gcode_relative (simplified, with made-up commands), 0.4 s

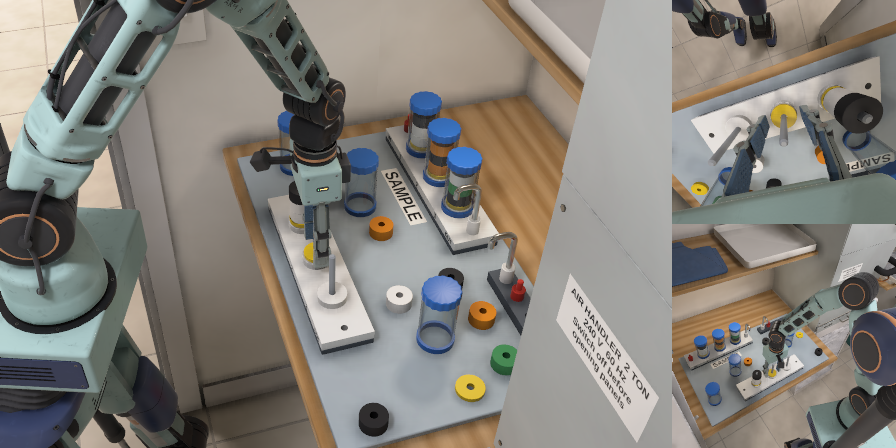R 352 238 80, 0 0 -100, -29 96 0, 57. Base. Camera 430 -692 989, -4 73 -68, 100 6 1

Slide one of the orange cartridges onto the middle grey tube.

G91 G1 X37.6 Y26.4 Z18.9 A0.1 B-0.1 C-8.5 S58.0
